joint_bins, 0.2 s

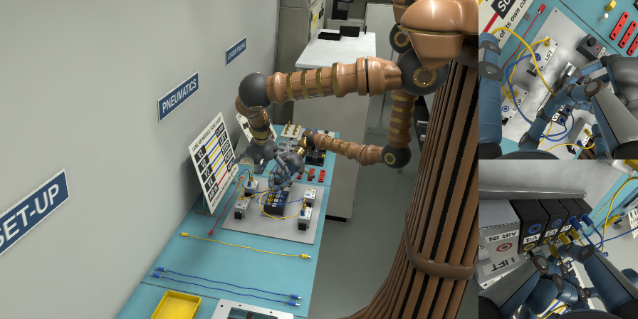R joints 26 -10 4 97 53 -87 -92, 523 -248 100, 42 67 -61, 31 52 79, 0, tips 0 29 136, 12 0 180, 0 -24 91, -15 0 180. L joints 1 79 -122 83 -96 34 -15, 577 -238 184, 0 -39 -92, -18 -90 39, 0, tips 0 7 164, 128 0 172, 0 -7 163, -116 0 177. Torso joints 655. Base. Camera 252 1447 1071, 22 -87 -44, -97 -26 2

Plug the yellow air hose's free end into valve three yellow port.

128 128 128 126 128 129 126 0 128 128 128 128 128 128 128 128 128 128 128 128 128 127 127 127 127 127 128 0 128 128 128 128 128 128 128 128 128 128 128 128 128 128 128 128
